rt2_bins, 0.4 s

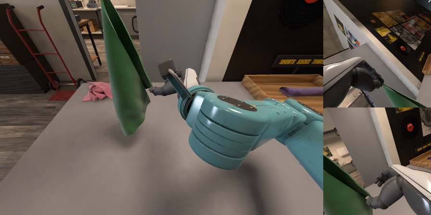R 478 2 1099, 58 69 -43, 78 -62 7, 44, tips 15 18 124, 21 76 126, 4 76 125. L 512 118 1287, 57 -42 -71, -57 42 -70, 0, tips 13 -45 123, 22 -48 125, 4 -44 124. Base. Head 0 43. Camera 186 0 1283, 73 0 -68, 0 -100 0

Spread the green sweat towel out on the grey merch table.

0 133 134 124 128 128 128 155 129 133 128 128 124 128 128 126 128 128 128 128 128 128 128 255 128 128 128 128 128 128 128 128 128 128 128 128 128 128
